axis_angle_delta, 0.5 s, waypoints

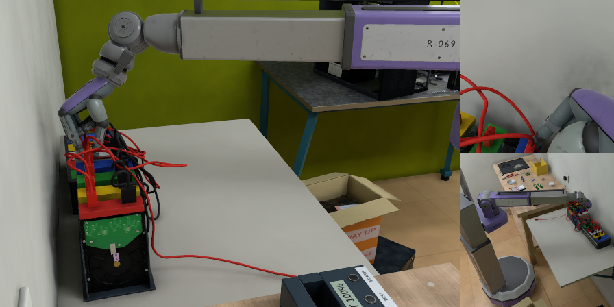R 718 -453 189, 5 37 -93, 92 -37 -10, 0, tips 14 36 122, 17 59 122, 7 33 70, -8 29 64, -17 31 57. Base. Camera 1011 405 604, -52 -74 -43, -82 57 2

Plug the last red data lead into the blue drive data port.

position: 0.0 0.0 -1.0; rotation: -0.48 0.85 0.22 0.3; thumb: 0.7 4.1 -2.6; index: 0.7 -3.9 -2.2; middle: 0.0 0.0 0.1; ring: 0.0 0.0 -0.1; little: 0.1 0.0 0.1
base: 0.0 0.0 0.0
